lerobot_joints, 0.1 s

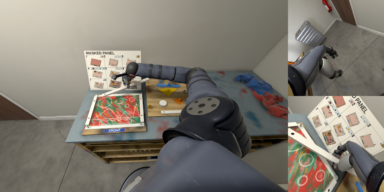R joints 46 62 -53 103 40 -69 57, 570 -364 984, 0 0 -100, 96 -29 0, 18, tips 15 28 124, 23 61 125, 6 61 125, -10 42 56, -22 42 51. L joints 99 69 -84 104 67 -90 64, 542 403 1183, -7 -3 -100, -85 -52 7, 52, tips 15 -13 124, 24 -80 125, 6 -80 125, -10 -40 66, -21 -40 59. Torso joints 789. Base. Head -46 49. Camera 105 -56 1498, 46 -47 -75, -72 -70 0
{"right_j1.pos": 45.9, "right_j2.pos": 62.0, "right_j3.pos": -53.1, "right_j4.pos": 103.4, "right_j5.pos": 40.2, "right_j6.pos": -68.8, "right_j7.pos": 57.4, "right_grip.pos": 18, "right_thumb_x.pos": 15.1, "right_thumb_y.pos": 28.0, "right_thumb_z.pos": 124.1, "right_index_x.pos": 23.4, "right_index_y.pos": 60.6, "right_index_z.pos": 125.5, "right_middle_x.pos": 6.2, "right_middle_y.pos": 60.6, "right_middle_z.pos": 125.4, "right_ring_x.pos": -9.9, "right_ring_y.pos": 42.1, "right_ring_z.pos": 56.2, "right_little_x.pos": -21.8, "right_little_y.pos": 41.7, "right_little_z.pos": 50.9, "left_j1.pos": 98.8, "left_j2.pos": 69.5, "left_j3.pos": -83.7, "left_j4.pos": 104.3, "left_j5.pos": 66.6, "left_j6.pos": -89.9, "left_j7.pos": 63.6, "left_grip.pos": 54, "left_thumb_x.pos": 14.7, "left_thumb_y.pos": -13.5, "left_thumb_z.pos": 124.1, "left_index_x.pos": 23.5, "left_index_y.pos": -80.4, "left_index_z.pos": 125.4, "left_middle_x.pos": 6.2, "left_middle_y.pos": -80.0, "left_middle_z.pos": 125.1, "left_ring_x.pos": -10.3, "left_ring_y.pos": -39.9, "left_ring_z.pos": 65.9, "left_little_x.pos": -21.2, "left_little_y.pos": -39.5, "left_little_z.pos": 59.3, "t1.pos": 789.1, "forward.pos": 0.0, "left.pos": 0.0, "turn_left.pos": 0.0, "pan.pos": -46.0, "tilt.pos": 49.0}

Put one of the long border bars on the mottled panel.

{"right_j1.pos": 49.4, "right_j2.pos": 50.6, "right_j3.pos": -54.1, "right_j4.pos": 98.0, "right_j5.pos": 31.5, "right_j6.pos": -82.1, "right_j7.pos": 69.9, "right_grip.pos": 3, "right_thumb_x.pos": 16.0, "right_thumb_y.pos": 38.5, "right_thumb_z.pos": 121.4, "right_index_x.pos": 22.7, "right_index_y.pos": 54.9, "right_index_z.pos": 123.3, "right_middle_x.pos": 6.5, "right_middle_y.pos": 55.0, "right_middle_z.pos": 123.3, "right_ring_x.pos": -10.0, "right_ring_y.pos": 42.3, "right_ring_z.pos": 56.1, "right_little_x.pos": -21.4, "right_little_y.pos": 41.7, "right_little_z.pos": 50.8, "left_j1.pos": 98.8, "left_j2.pos": 69.5, "left_j3.pos": -83.6, "left_j4.pos": 104.2, "left_j5.pos": 66.7, "left_j6.pos": -89.9, "left_j7.pos": 63.6, "left_grip.pos": 54, "left_thumb_x.pos": 14.8, "left_thumb_y.pos": -13.2, "left_thumb_z.pos": 124.2, "left_index_x.pos": 23.5, "left_index_y.pos": -80.5, "left_index_z.pos": 125.5, "left_middle_x.pos": 6.2, "left_middle_y.pos": -80.0, "left_middle_z.pos": 125.1, "left_ring_x.pos": -10.4, "left_ring_y.pos": -40.1, "left_ring_z.pos": 65.5, "left_little_x.pos": -21.1, "left_little_y.pos": -39.8, "left_little_z.pos": 59.2, "t1.pos": 789.1, "forward.pos": 0.0, "left.pos": 0.0, "turn_left.pos": 0.0, "pan.pos": -45.9, "tilt.pos": 49.0}
